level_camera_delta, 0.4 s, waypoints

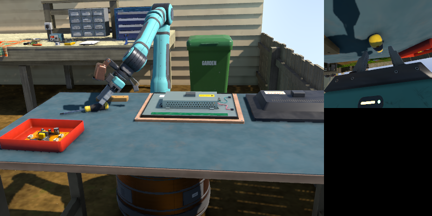R -275 400 1260, -67 71 -21, 30 0 -95, 57. Base. Camera 1296, -1 33 94, 100 4 0

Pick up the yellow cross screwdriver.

R501530499500501500500 B500500500
